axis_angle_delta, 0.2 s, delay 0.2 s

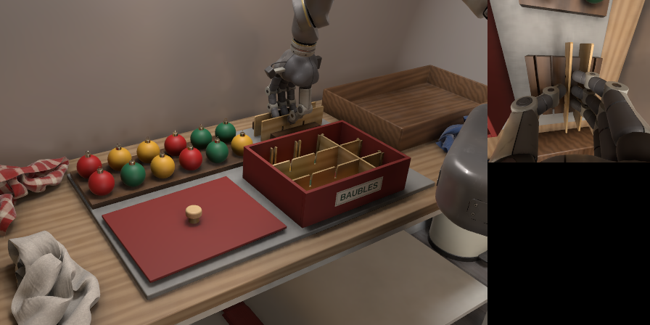R 616 -348 80, 16 -7 -98, 89 -43 17, 8, tips 0 -17 176, 30 15 178, 0 15 178, -30 15 178. Base. Camera 92 783 628, 44 -75 -49, -86 -52 3

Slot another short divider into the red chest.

position: 0.0 0.0 0.0; rotation: -0.32 -0.92 0.21 0.1; gripper: 0.4; thumb: 0.0 0.4 0.0; index: 0.0 -0.4 0.0; middle: 0.0 -0.4 0.0; ring: 0.0 -0.4 0.0
base: 0.0 0.0 0.0
